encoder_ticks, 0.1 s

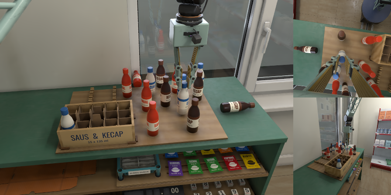R joints 34 51 91 0 38 -34, 739 -480 168, 0 0 -100, 0 100 0, 24. Torso joints 225. Base. Camera -77 -256 647, 83 -7 -55, -10 -99 -2
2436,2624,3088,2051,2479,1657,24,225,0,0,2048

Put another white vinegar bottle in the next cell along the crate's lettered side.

2425,2581,3114,2051,2497,1669,0,225,0,0,2048
